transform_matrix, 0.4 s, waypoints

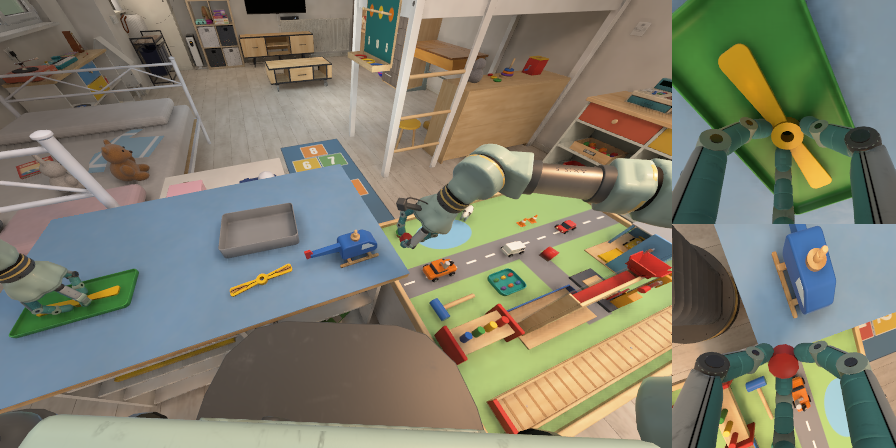R 474 -169 143, 12 32 -94, 90 -44 -3, 24, tips 0 -20 147, 18 10 146, -17 10 146. L 331 697 19, 0 0 -100, 93 37 0, 29, tips 0 26 147, 18 -11 147, -17 -11 147. Base. Camera 104 4 596, 67 2 -74, 3 -100 0
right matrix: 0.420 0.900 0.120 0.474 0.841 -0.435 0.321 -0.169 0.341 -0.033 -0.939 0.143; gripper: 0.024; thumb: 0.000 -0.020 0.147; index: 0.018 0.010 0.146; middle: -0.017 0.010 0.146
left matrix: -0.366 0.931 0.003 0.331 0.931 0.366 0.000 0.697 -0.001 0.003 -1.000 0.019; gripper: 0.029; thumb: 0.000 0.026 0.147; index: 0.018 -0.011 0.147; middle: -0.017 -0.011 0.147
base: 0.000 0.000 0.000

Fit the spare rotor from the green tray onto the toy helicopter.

right matrix: 0.420 0.900 0.121 0.474 0.841 -0.435 0.321 -0.169 0.341 -0.033 -0.939 0.143; gripper: 0.009; thumb: -0.001 -0.013 0.144; index: 0.011 0.007 0.143; middle: -0.008 0.004 0.142
left matrix: -0.363 0.932 0.003 0.336 0.932 0.363 0.001 0.678 0.000 0.003 -1.000 0.056; gripper: 0.013; thumb: 0.000 0.019 0.144; index: 0.011 -0.006 0.143; middle: -0.010 -0.005 0.143
